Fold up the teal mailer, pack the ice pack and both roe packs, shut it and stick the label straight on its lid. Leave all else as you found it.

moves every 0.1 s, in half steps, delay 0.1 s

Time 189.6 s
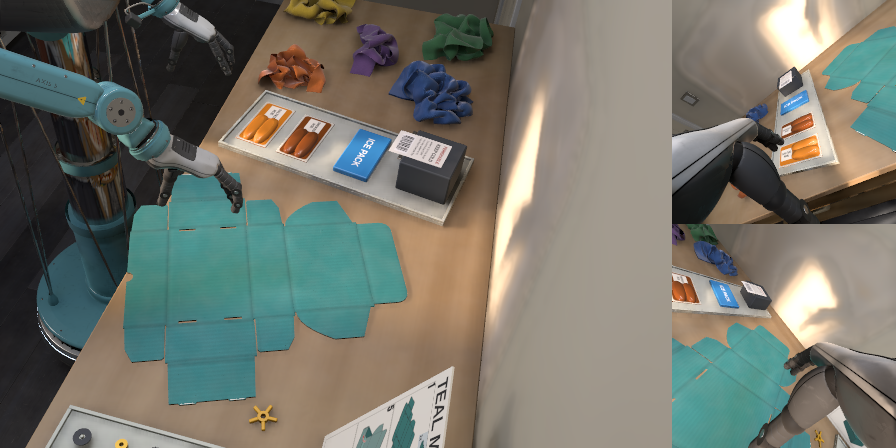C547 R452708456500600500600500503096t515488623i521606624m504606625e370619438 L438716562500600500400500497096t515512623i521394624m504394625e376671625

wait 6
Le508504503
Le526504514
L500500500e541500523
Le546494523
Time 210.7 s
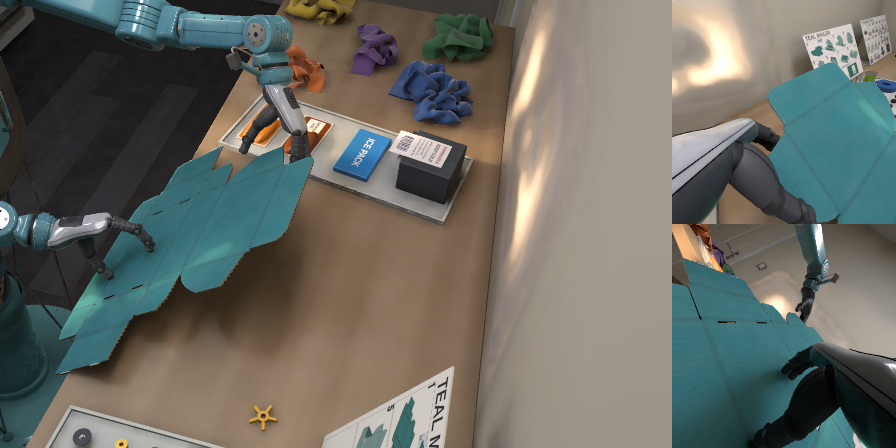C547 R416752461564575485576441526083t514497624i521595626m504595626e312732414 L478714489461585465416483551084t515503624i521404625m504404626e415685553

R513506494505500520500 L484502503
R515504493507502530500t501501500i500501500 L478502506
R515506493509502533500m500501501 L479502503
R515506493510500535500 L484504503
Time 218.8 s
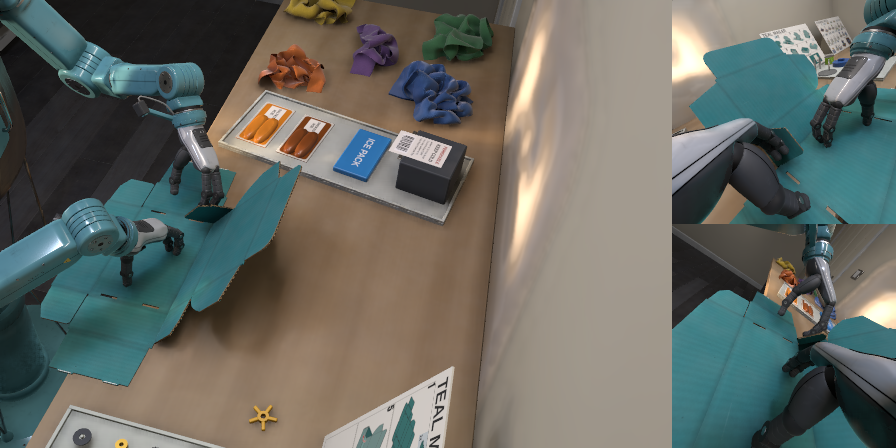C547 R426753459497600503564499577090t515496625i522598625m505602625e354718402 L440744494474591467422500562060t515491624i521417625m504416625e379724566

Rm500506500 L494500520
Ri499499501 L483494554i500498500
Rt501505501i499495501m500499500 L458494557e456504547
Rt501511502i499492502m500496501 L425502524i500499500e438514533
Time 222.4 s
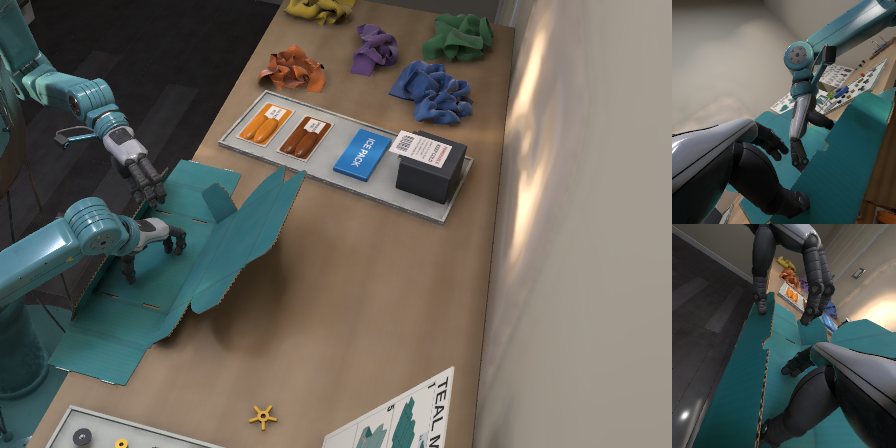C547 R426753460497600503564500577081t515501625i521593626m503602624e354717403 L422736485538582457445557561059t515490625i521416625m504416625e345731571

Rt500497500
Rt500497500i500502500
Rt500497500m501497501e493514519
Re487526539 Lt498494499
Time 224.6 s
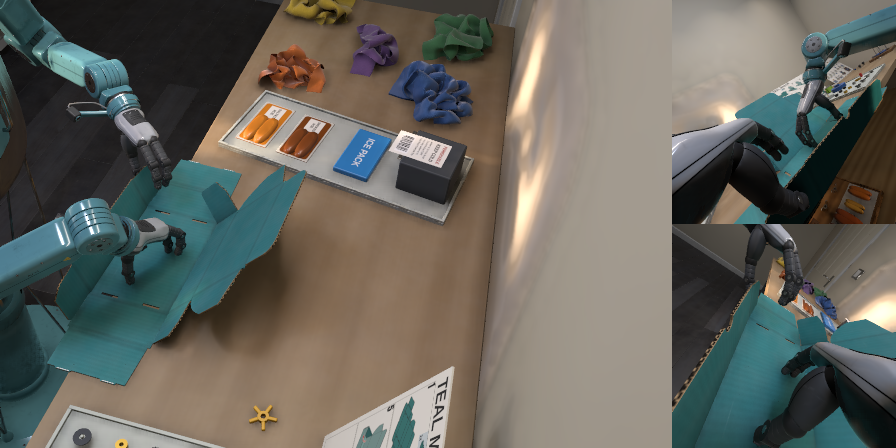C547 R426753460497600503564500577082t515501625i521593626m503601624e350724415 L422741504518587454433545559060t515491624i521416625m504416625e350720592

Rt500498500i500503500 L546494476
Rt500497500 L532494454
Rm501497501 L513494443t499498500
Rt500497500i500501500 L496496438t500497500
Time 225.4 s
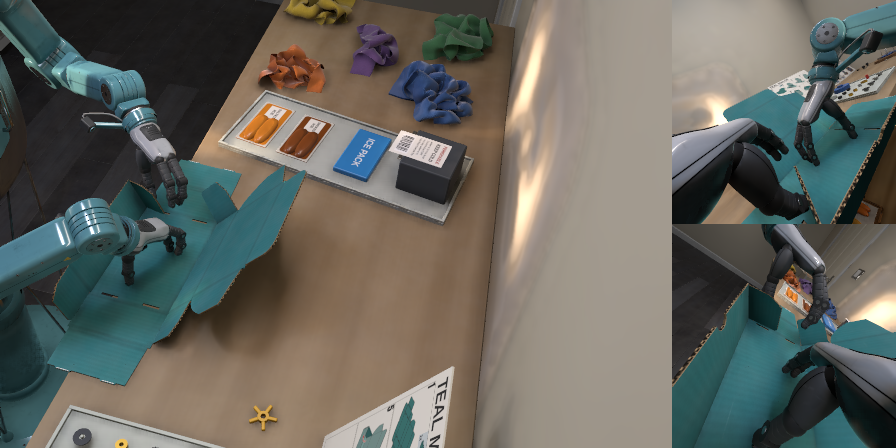C547 R426753460497600503564500577087t515497625i521597626m503601624e350724415 L428740489514587454431542559060t513491624i521416625m504416625e358728577

Ri500499500 Lt503498500
Lt503499500
hold
Lt502500500
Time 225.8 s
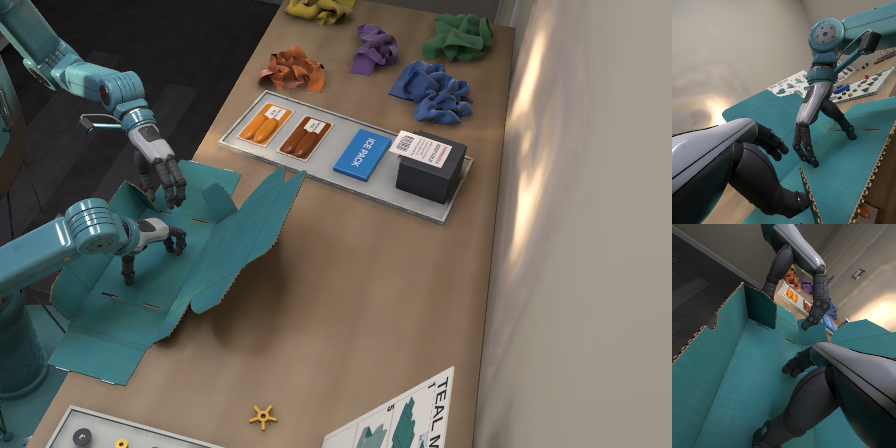C547 R426753460497600503564500577086t515498625i521596626m503601624e350724415 L428740489514587454431542559059t515490624i521416625m504416625e358728577

Rt500499500i500501500
L499502498
Lt501501500
hold
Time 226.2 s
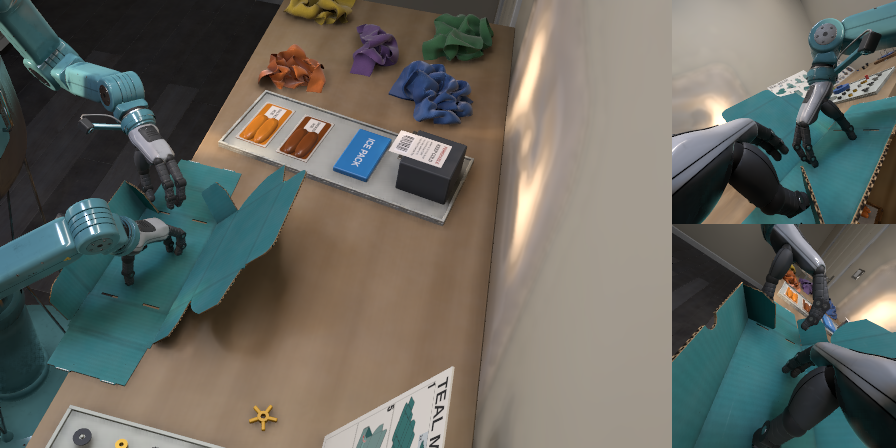C547 R426753460497600503564500577087t515497625i521597626m503601624e350724415 L428740489514587454431542559059t516489624i521416625m504416625e357728576

Rt500501500i500499500 L500500500
hold
Lt501501501
hold
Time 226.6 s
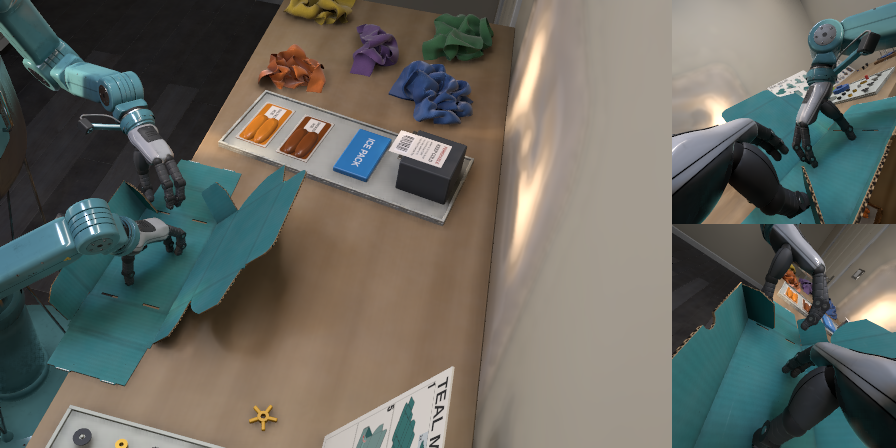C547 R426753460497600503564500577086t515498625i521597626m503601624e350724415 L427740489514587454431542559059t515490624i521416625m504416625e357728577

L504500522
Rt500499500i500501500 L508496565t501501500
L505498592498496505500t501504500i500498500m500497500
L499506593492492512500t500503499
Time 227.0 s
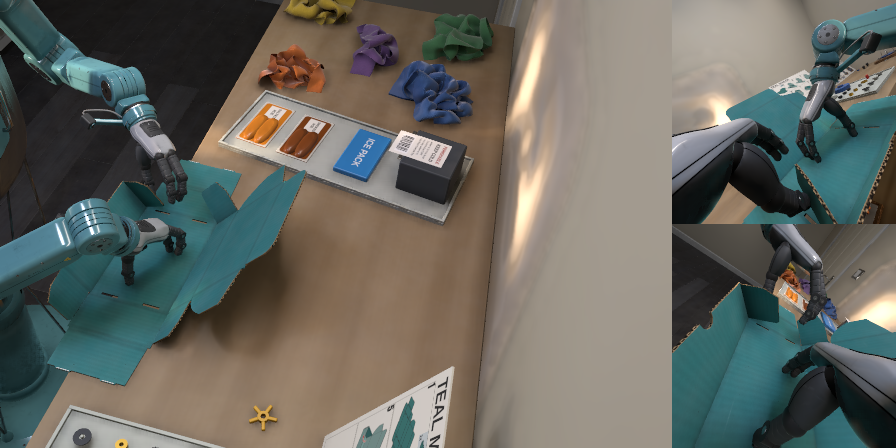C547 R426753460497600503564500577087t515498625i521597626m503601624e350724415 L428739497514587454431542558060t516491625i521416625m504416625e356723587

L491514581490490516500t499504499i500495500m500495500e464462565
Rt500501500i500499500 L487518572489488518500e461464553
L484518565488488521500t499505500i500495500m500495500e465462547
L483518563486488522500e468458546
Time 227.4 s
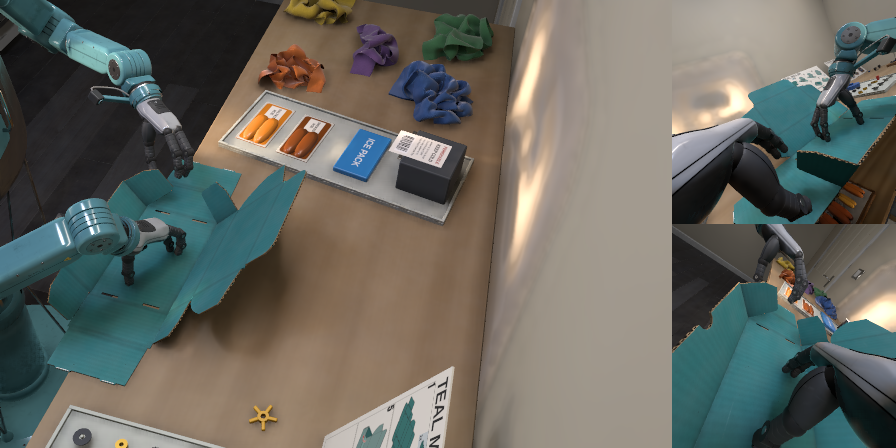C547 R426753460497600503564500577087t515498625i521597626m503601624e350724415 L426742514507585448422537549069t516495624i521411625m504411625e348714600

L484518565486488522500t500504500i500496500m500496500e470458545
L484520565488488521500t500503500i500496500m500497500e473456541
Rt500499500i500501500 L483518563488488521500t500504500i500495500m500495500
L482518561488488521500t500504500i500496500
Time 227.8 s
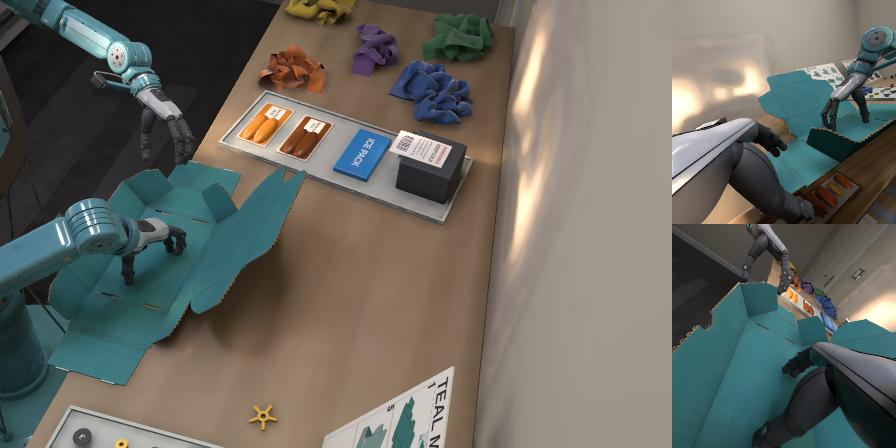C547 R426753460497600503564500577086t515498625i521597626m503601624e350724415 L422745526500580441413530540077t515499624i521407626m504407625e344707607

L485520562485486520500t500504500i500496500m500496500
L487524561482484519500t500504500i500497500m500497500
Ri500499500 L492536554482482517500
Rt500501500 L500550542479478516500t500501500
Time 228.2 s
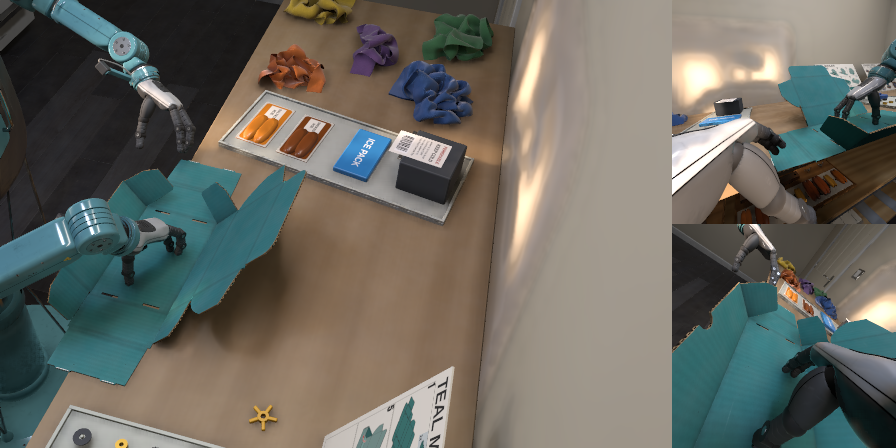C547 R426753460497600503564500577087t515497625i521597626m503601624e350724415 L418749540496572430405520526089t515505624i521401625m504402625e334703609

L504558522481480511500
L502560499489490505500
L497548475496496502500
Rt500499500 L491526458m500499500
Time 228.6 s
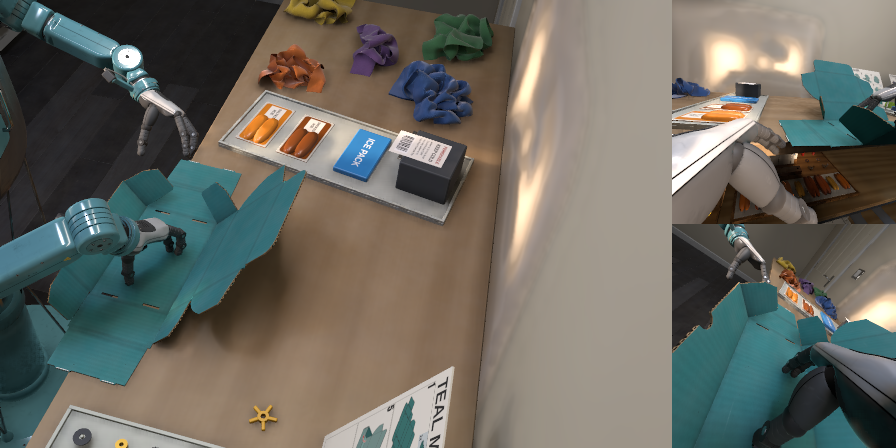C547 R426753460497600503564500577086t515498625i521597626m503601624e350724415 L418761543499563423402515514089t515505624i521401625m504402625e330712600

Ri500501500 L497490460503506503500
L512448474505522506500
L525420482508530507500
L533410476507530506500m500493499
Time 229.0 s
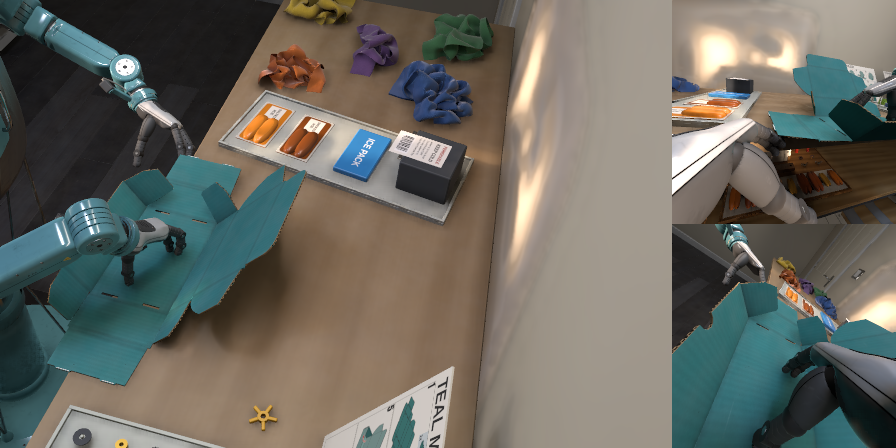C547 R426753460497600503564500577087t515497625i521598626m503601624e350724415 L418756536490565424403512523087t515505624i521401626m504407626e339707607

Rt500501500i500499500 L527418459509526505500
L522428443507520501500m500499500
Rt500502500 L516446429505516497500m500501500
Rt500501500 L508466417505516497500
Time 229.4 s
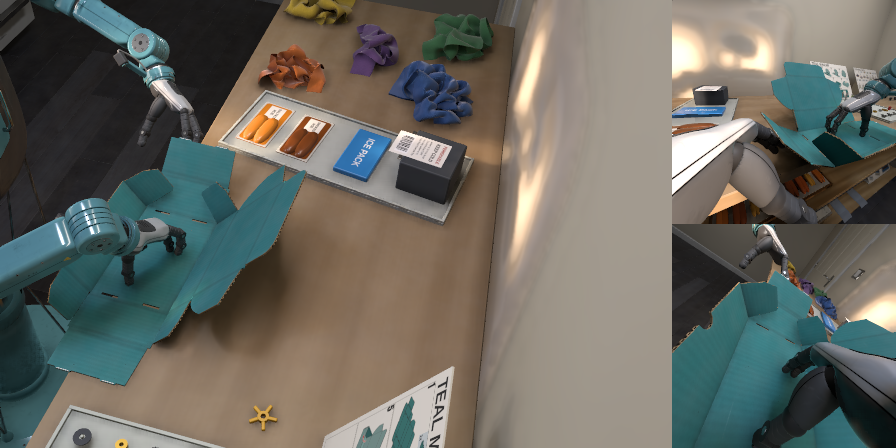C547 R426753460497600503564500577087t515497625i521597626m503601624e350724415 L423740527477569431408508539090t515505624i521401626m504400625e356701610

L499486417507516497500
Rt500499500 L493504422506516495500i500499499
L489516433505516496500
Ri500501500 L489522443505514497500
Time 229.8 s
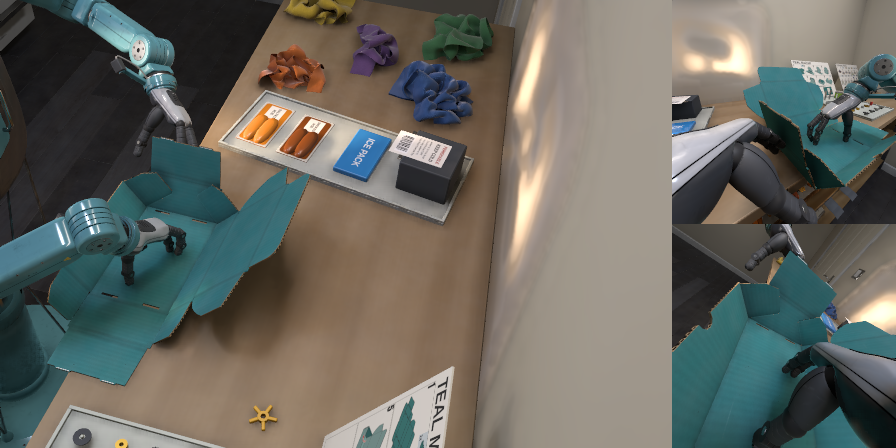C547 R426753460497600503564500577087t515497625i521597626m503601624e350724415 L422738510471572437414509550090t515505624i521401625m504401625e365707603

L490528454508514498500i499499500
L491522458505514497500
L494514468503512497500
Li501499500
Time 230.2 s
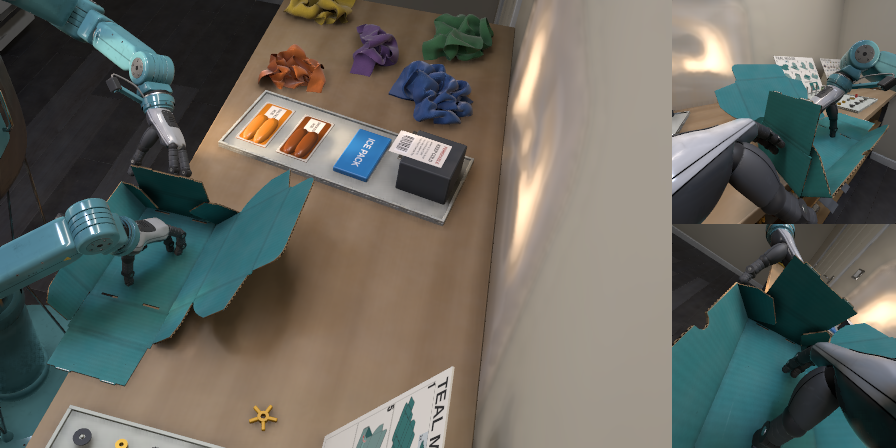C547 R426753460497600503564500577088t515497625i521598626m503601624e350724415 L420742501468575443419509558090t515505624i520400625m504401625e369712596

Ri500499500 L497506495503502501500
hold
Li502500500
Li502500501
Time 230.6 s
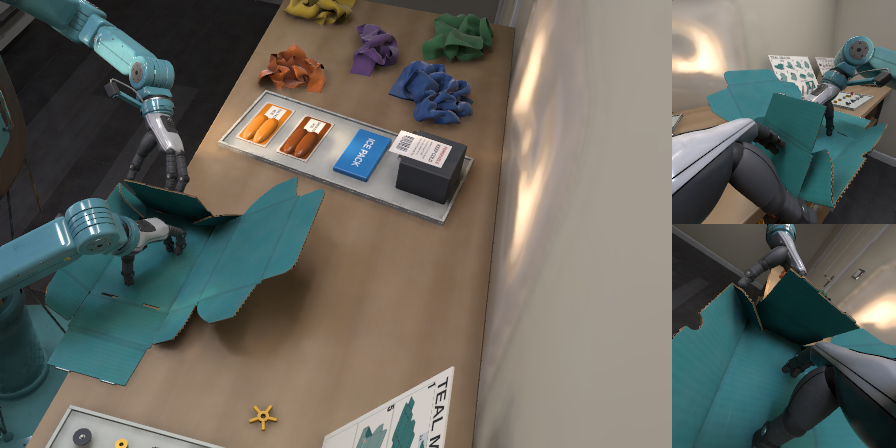C547 R426753460497600503564500577087t515497625i521597626m503601624e350724415 L420742501468576444420509559090t515505624i521400625m504401625e369712596

Ri500501500
Le487522482
Le471542461
Le462552447
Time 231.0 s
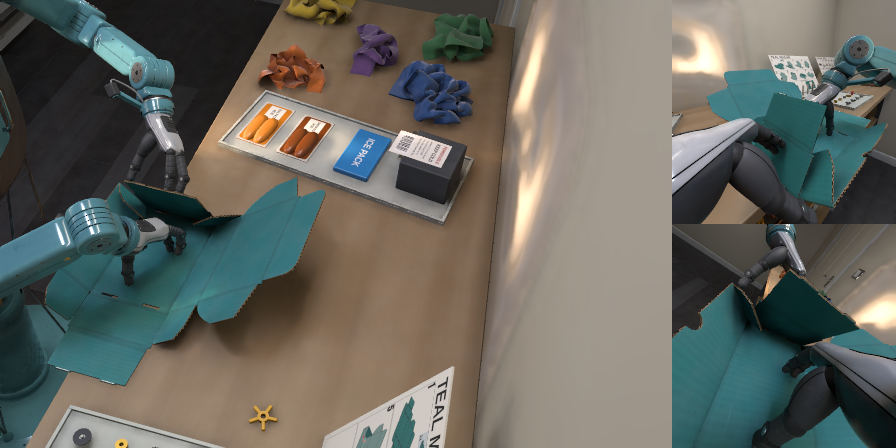C547 R426753460497600503564500577088t515497625i521598626m503601624e350724415 L420743501467576444420509559090t515505624i521401626m504401625e368714595

Ri500499500 Le463550440
Li501500499e465546435
Rt500501500 Le467542429
Le472538425
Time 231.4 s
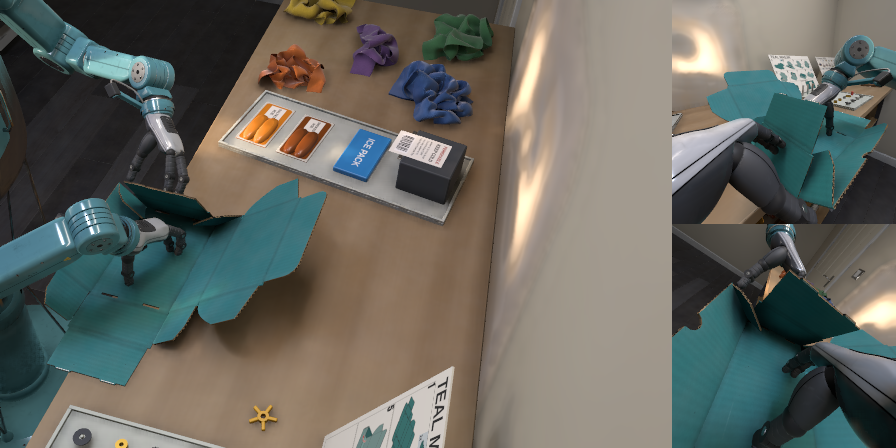C547 R426753460497600503564500577087t515497625i521597626m503601624e350724415 L420743500467576444420509559090t515505624i521401626m504401625e360724583

Rt501500500 L499504498e475534421
Le481524430
Rt500499500i500501500
hold
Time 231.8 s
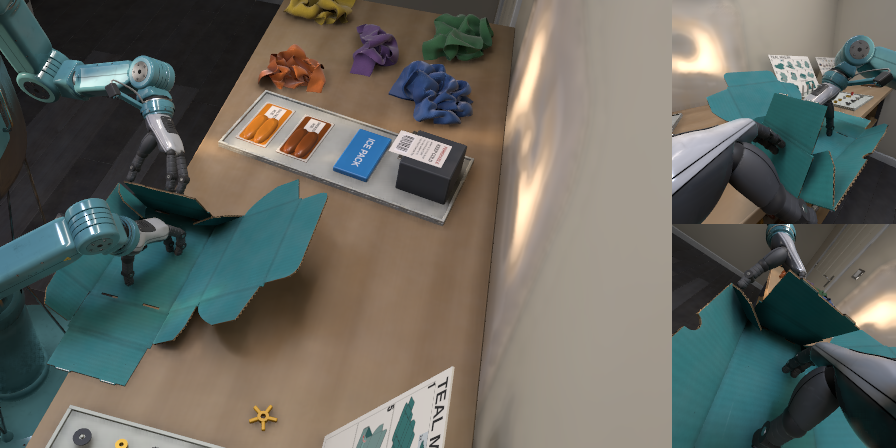C547 R426753460497600503564500577087t515497625i521597626m503601624e350724415 L420743500467576444420509559090t515505624i521401625m504401625e354731567

hold
L513494538
Rt500501500i500499500 L529482577e522486538
L548472590e539482541
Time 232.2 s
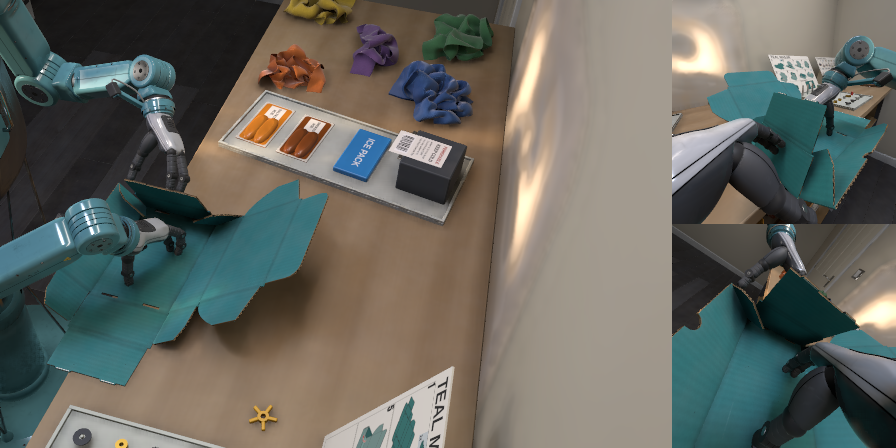C547 R426753460497600503564500577088t515497625i521598626m503601624e350724415 L421742503467576444420509559090t515505624i522401625m504401625e355731568

L558464579e554478535
L562450568i499500500
R493510494496500506500 L558436555
R489488481499504507500e502492475 L548424528
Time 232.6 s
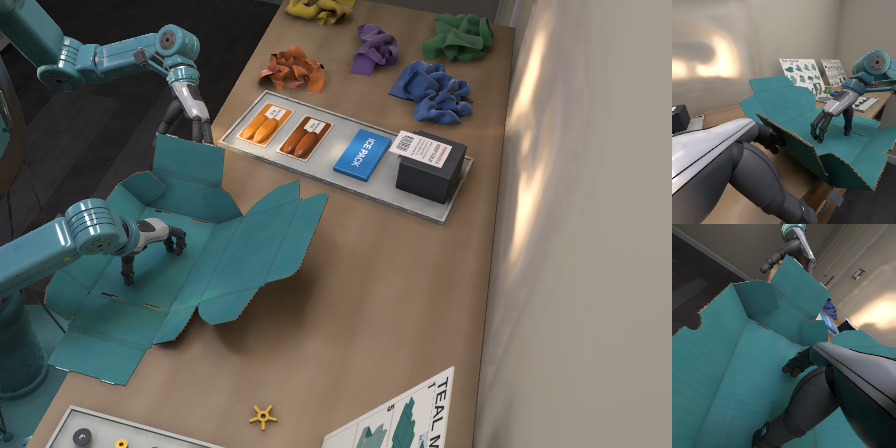C547 R426753460497600503564500577087t515497625i521597626m503601624e350724415 L432734520467576444420509559090t515505624i522401625m504401625e365726576

R485464463502510508500t500499500e500486458 L531418496502500499500t500501500i500499500m500499500
R484460441506516508500t500498500i500501500 L498434457510498498500
R479476426509522509500 L467458429520494495500t500502500i500498500m500498500
R476488419510526508500 L449486418527490492500t500502500m500498500
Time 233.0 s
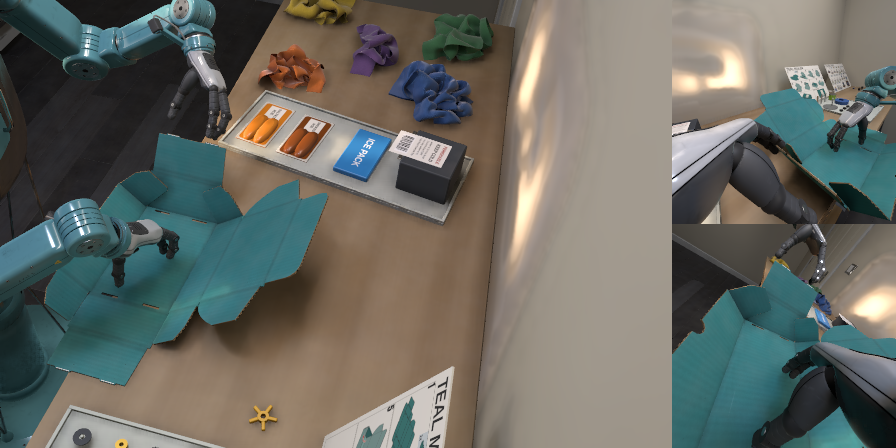C547 R424748453493600505568501573086t515496625i521597626m504598625e349722408 L439719520468578446420507559091t515506624i521400625m504400625e377721577

R477492416512526508500 L443504416531490490500e503512468
R479494417512526508500 L440514418533490491500t500502500i500498500m500498500e508512456
R480494419512526508500 L440514418533490491500m500498500
R478492420512526508500 L440516418533490491500t500502499i500498499m500497500
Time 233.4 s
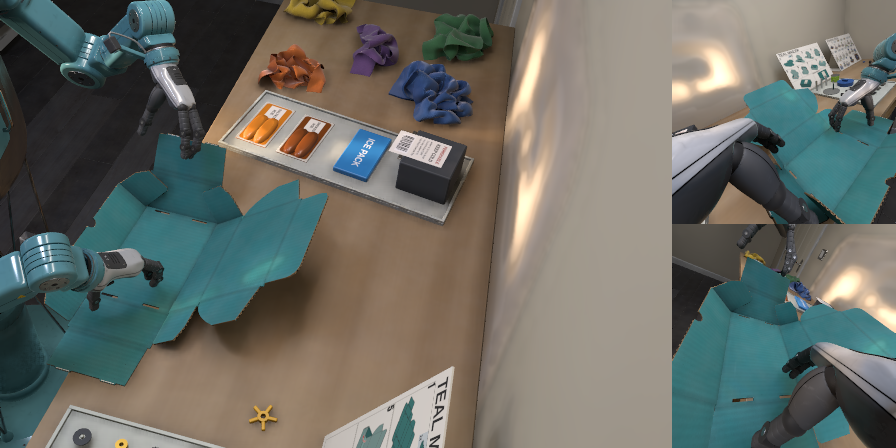C547 R419745436490598516581499559088t515495625i521598626m504598625e340723399 L427719503476590463416499554096t515509624i521398625m504398625e378723571

R480492419512526508500 L442516417533490491500
R485494421512526508500 L443524416533490491500t500503499i500498499m500497500
R495496423513526509500 L446536421532490492500t500501500i500499500m501500500e529490429
R515502433512528508500 L460562442528492494500t500502500i500498500m500498500e514494458
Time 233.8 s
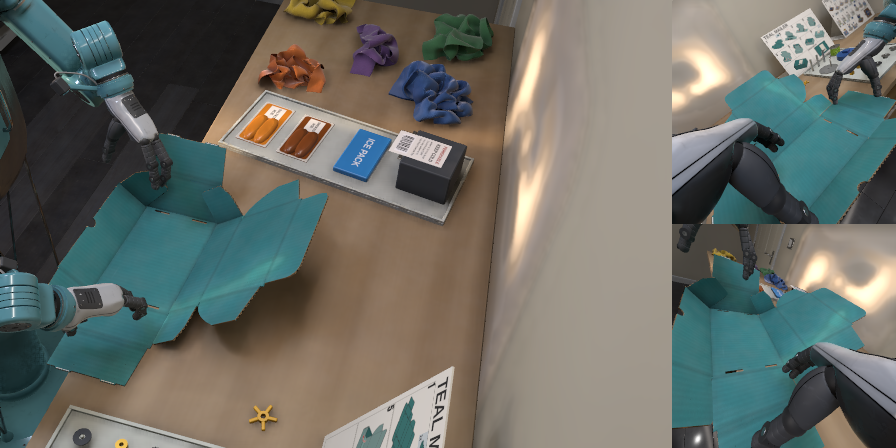C547 R414743417489595529592499540088t515495625i521598626m504598625e331721392 L414724484485598488411492545096t515511623i521395624m504395625e385722552

R538506443513528505500 L476584463522496496500m500499500e503500488
R555512457512524503500 L485592476515498500500e498502505
R569516468510520502500 L491586486512498501500e492504510
R578520479505514502500 L496570491507498501500
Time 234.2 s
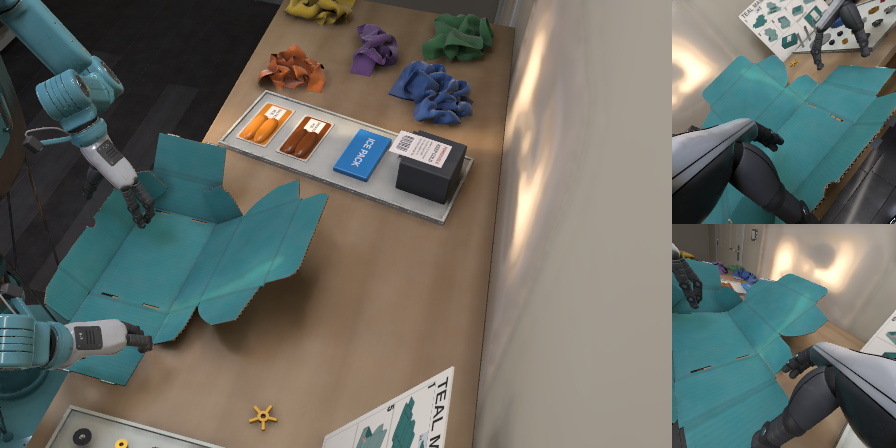C547 R423745406491591540598500522088t515495625i521598626m504598625e338719392 L409741477487599503409487540096t515512623i521394624m504394625e385723551

R577522491 L499556494504500500500
R549514497 L503542497
R520504500 L506532499
L502520499
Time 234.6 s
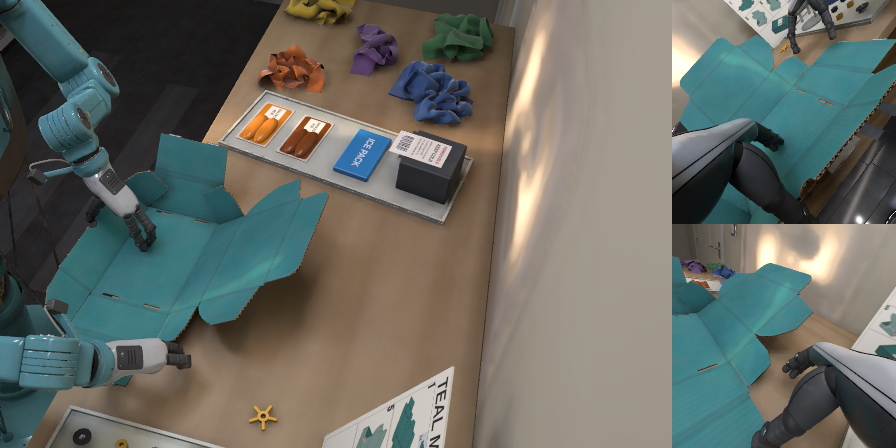C547 R436748404492590542598500518088t515495625i521598626m504598625e348716394 L409751476488599505409487540096t515513623i521394624m504395625e383724552

hold
Lt501497501m501497501
hold
Lt501496501m501496501
